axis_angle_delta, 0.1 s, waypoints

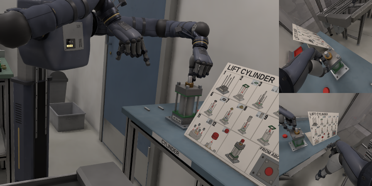R 468 -109 254, 1 26 -97, 100 -5 0, 72, tips 15 -12 123, 15 106 124, 6 44 74, -10 40 66, -21 39 60. L 594 149 168, -16 -14 -98, -66 75 0, 1, tips 15 -35 124, 16 -58 125, 7 -44 72, -10 -40 63, -21 -39 57. Base. Camera 985 -1028 427, -45 86 -26, 87 48 9

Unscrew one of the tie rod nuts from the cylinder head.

right position: 0.0 0.0 0.0; rotation: 0.86 -0.21 -0.46 0.2; gripper: 7.1; thumb: 0.0 0.0 0.0; index: 0.1 0.0 0.0; middle: 0.0 0.0 0.1; ring: 0.0 0.0 0.0; little: 0.0 0.0 0.1
left position: 0.0 0.0 0.1; rotation: 0.00 0.00 1.00 6.2; gripper: 0.0; thumb: 0.2 -1.7 -0.6; index: 0.3 1.6 -0.6; middle: 0.0 0.0 -0.3; ring: 0.0 0.0 -0.3; little: 0.1 -0.1 -0.2
base: 0.0 0.0 0.0
